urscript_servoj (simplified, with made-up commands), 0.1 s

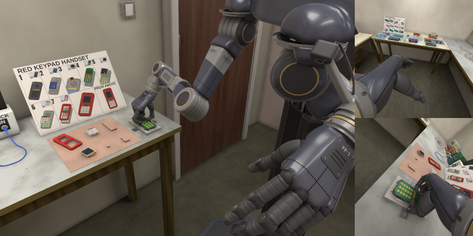R joints -30 44 97 99 -7 -100 -102, 430 -299 838, 3 -1 -100, 82 57 2, 15, tips 17 26 107, 18 66 108, 6 45 63, -10 43 56, -22 42 51. L joints -32 -53 125 135 91 -82 47, 250 420 1136, 61 -33 -72, -52 -85 -5, 96, tips 15 12 123, 21 -106 124, 4 -106 125, -13 -107 122, -28 -104 102. Torso joints 613. Base. Camera 366 669 1401, -7 -87 -49, -100 9 -1
right: servoj([-0.5245, 0.7757, 1.6883, 1.7256, -0.1141, -1.7418, -1.7815])
right: rq_move(216)
right: set_thumb([0.017, 0.026, 0.107])
right: set_index([0.018, 0.066, 0.108])
right: set_middle([0.006, 0.045, 0.063])
right: set_ring([-0.010, 0.043, 0.056])
right: set_little([-0.022, 0.042, 0.051])
left: servoj([-0.5534, -0.9252, 2.1797, 2.3562, 1.5926, -1.4342, 0.8263])
left: rq_move(0)
left: set_thumb([0.015, 0.012, 0.123])
left: set_index([0.021, -0.106, 0.124])
left: set_middle([0.004, -0.106, 0.125])
left: set_ring([-0.013, -0.107, 0.122])
left: set_little([-0.028, -0.104, 0.102])
set_torso([0.613])
set_base([0.000, 0.000, 0.0000])

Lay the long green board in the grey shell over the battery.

right: servoj([-0.5263, 0.7823, 1.6785, 1.7351, -0.1182, -1.7479, -1.7746])
right: rq_move(205)
right: set_thumb([0.017, 0.022, 0.108])
right: set_index([0.018, 0.069, 0.108])
